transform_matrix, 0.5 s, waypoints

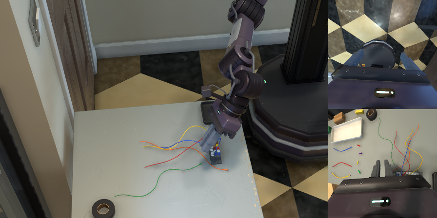R 686 -589 878, 30 -54 -79, -95 -10 -29, 12. L 373 -40 729, 0 0 -100, 0 -100 0, 110. Camera 1499 -744 2027, -64 4 -77, 9 100 -3
right matrix: -0.081 -0.951 0.298 0.686 -0.839 -0.096 -0.535 -0.589 0.538 -0.294 -0.790 0.878; gripper: 0.012
left matrix: 1.000 0.001 -0.002 0.373 0.001 -1.000 0.002 -0.040 -0.002 -0.002 -1.000 0.729; gripper: 0.110

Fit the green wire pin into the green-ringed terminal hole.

right matrix: 0.315 -0.922 0.227 0.699 -0.798 -0.387 -0.462 -0.596 0.514 -0.036 -0.857 0.814
left matrix: 1.000 0.001 -0.003 0.373 0.001 -1.000 0.003 -0.040 -0.003 -0.003 -1.000 0.729
